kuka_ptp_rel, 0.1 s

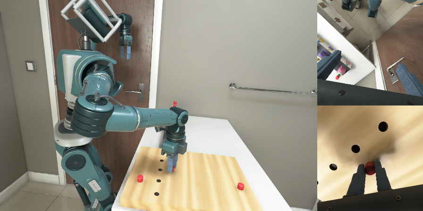R joints 108 109 -123 122 -104 80 -105, 260 -467 54, 0 0 -100, 86 51 0, 20. L joints -17 140 65 115 149 -94 65, 266 147 427, 0 0 -100, 0 100 0, 110. Torso joints 442. Base. Camera -86 -946 479, 47 83 -29, 88 -47 7

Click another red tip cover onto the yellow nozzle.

R: PTP_REL {A1 2.00, A2 -0.10, A3 2.01, A4 1.22, A5 1.61, A6 3.81, A7 0.90}
R: GRIP(8.8)
L: PTP_REL {A1 0.01, A2 0.05, A3 0.02, A4 -0.19, A5 0.05, A6 -0.14, A7 -0.06}
SET_torso({t1 -0.9})
